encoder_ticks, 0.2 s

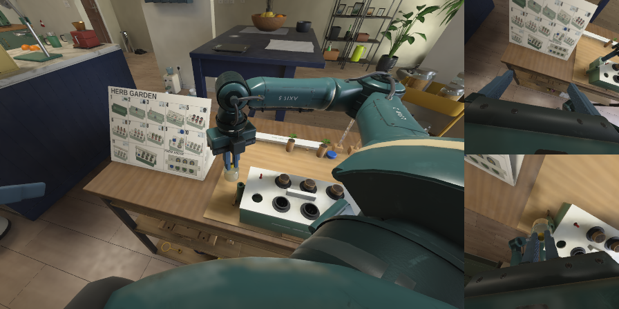R joints 84 62 -81 125 -90 95 73, 370 -237 181, 1 0 -100, -19 -98 0, 13. L joints 119 68 -102 131 -88 51 -158, 429 149 319, 50 -51 -70, -71 -71 1, 110. Torso joints 381. Base. Head -35 44. Camera 97 -47 534, 59 -42 -69, -58 -82 0
3007,2752,1127,3466,1021,3125,2882,13,3397,2824,890,3536,1052,2633,252,110,381,0,0,2048,1648,2543

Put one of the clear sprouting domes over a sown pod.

3006,2902,1151,3537,1051,3131,2807,0,3397,2824,890,3536,1052,2633,252,110,381,0,0,2048,1649,2543
